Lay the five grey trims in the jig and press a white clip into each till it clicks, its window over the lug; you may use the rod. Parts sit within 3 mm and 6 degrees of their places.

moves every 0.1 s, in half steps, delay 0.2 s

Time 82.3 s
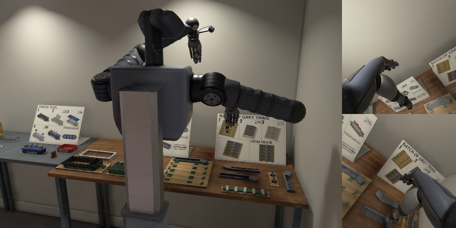C515 R576611585500600500525500597094t515491624i521601625m504599625r488599622l472592607e619566496 L538524636500600500476500403096t515512623i521394624m504394625r487393622l472396602e462511592

R523602473t499513500i500488500m500488500r500488500l501490502
R523608471t499508500i500493500m500492500r500492500l501493501
R523610473t500506500i500497500m501500500r500494500l500497500
R523608473500502498500t500501500i500499500m500499500r500498500
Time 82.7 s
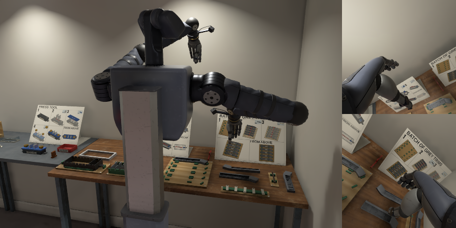C515 R580630580500600500525500597060t515509624i521585626m504583625r488585622l472584609e618568489 L538524635500600500476500403096t515512623i521394624m504394625r487393622l472396602e462511592

R521604474t500503500i500495500m500496500r500495500l500497500
R518596477t500503500
R512584482i500499500m500499500
R509566490t501510499i500496500m500498500
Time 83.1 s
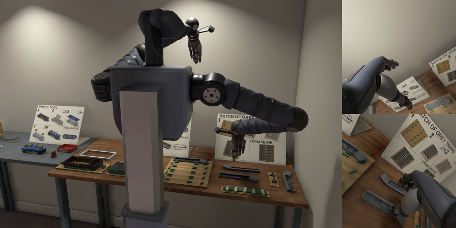C515 R584650575500600500526500597055t515512624i521582625m504582625r488582622l472583609e616572487 L538524636500600500476500403096t515512623i521394624m504394625r487393622l472396602e462511592

R503544495t500501500i500499500m500499500
R500520498e497506503
R500504500
hold
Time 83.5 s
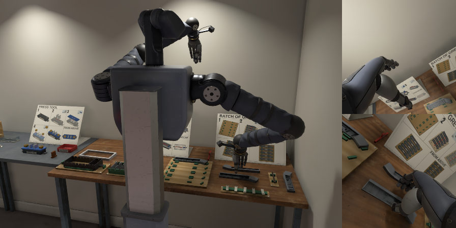C515 R586666573500600500526500597045t515518624i521578625m504578625r488579622l473581609e613579486 L538524635500600500476500403096t515512623i521394624m504394625r487393622l472396602e462511592

hold
R495518497500502500500
R491534494
R493540496500502500500
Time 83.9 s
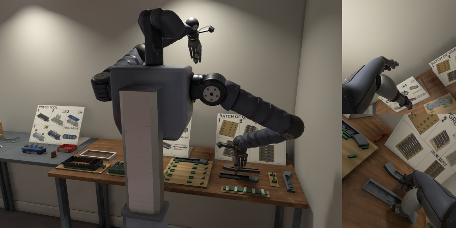C515 R586666573500600500526500596047t515516624i521578625m504578625r488579622l473581609e614579486 L538524636500600500476500403096t515512623i521394624m504394625r487393622l472396602e462511592

R496534499
R498522500
hold
hold
